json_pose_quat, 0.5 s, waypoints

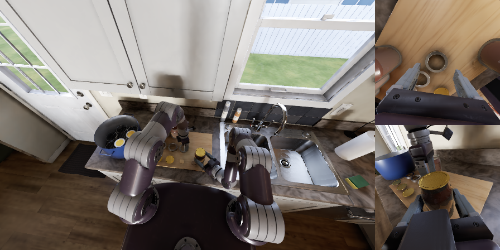R 382 -39 116, 68 68 -26, 71 -71 0, 75. L 476 95 91, 0 0 -100, -85 -52 0, 81. Base. Camera 20 9 903, 62 8 -78, 12 -99 0
{"right": {"position": [0.382, -0.039, 0.116], "rotation": [0.233, -0.735, -0.303, -0.560], "gripper": 0.075}, "left": {"position": [0.476, 0.095, 0.091], "rotation": [0.001, 0.872, -0.490, -0.002], "gripper": 0.081}, "base": [0.000, 0.000, 0.000]}

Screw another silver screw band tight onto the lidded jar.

{"right": {"position": [0.381, -0.039, 0.117], "rotation": [0.234, -0.733, -0.302, -0.563], "gripper": 0.064}, "left": {"position": [0.478, 0.094, 0.027], "rotation": [-0.002, 0.882, -0.471, 0.001]}}
